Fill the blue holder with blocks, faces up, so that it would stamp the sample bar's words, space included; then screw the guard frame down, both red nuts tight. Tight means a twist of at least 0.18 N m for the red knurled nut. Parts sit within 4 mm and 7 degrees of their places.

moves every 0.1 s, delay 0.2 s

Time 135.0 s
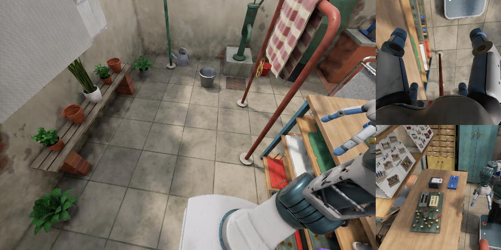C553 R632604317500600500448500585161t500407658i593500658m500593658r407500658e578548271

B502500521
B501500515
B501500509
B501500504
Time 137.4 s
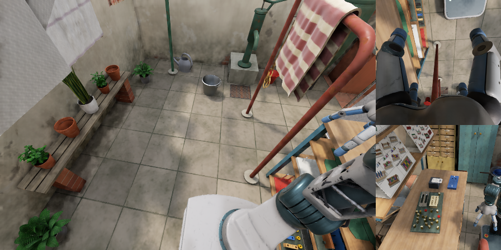C553 R632604317500600500448500585161t500407658i593500658m500593658r407500658e578548271

B516499443
R500500500 B517499439
B518499434
R501500499500501500500 B519499431
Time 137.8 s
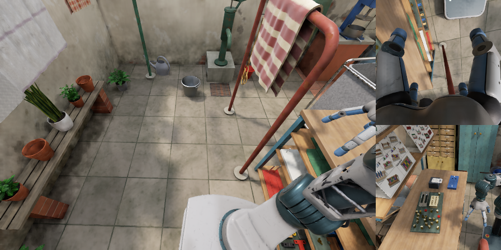C553 R632604317500600500448500585161t500407658i593500658m500593658r407500658e578548271

B520499428
B521498425
B522498422
B522498421
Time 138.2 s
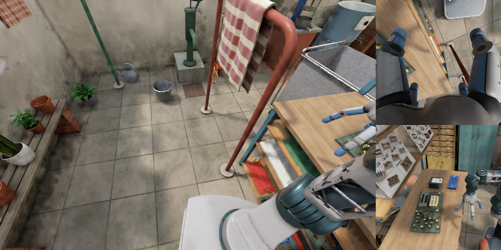C553 R633604317500600500449500586161t500407658i593500658m500593658r407500658e578548271

B522498421
B522498419
B523498419
B523498418
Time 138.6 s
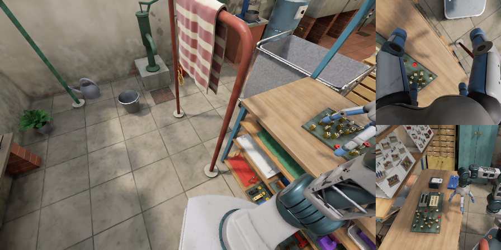C553 R633604317500600500449500586161t500407658i593500658m500593658r407500658e578548271

B522498419
B522498420
B522498422
B522498424
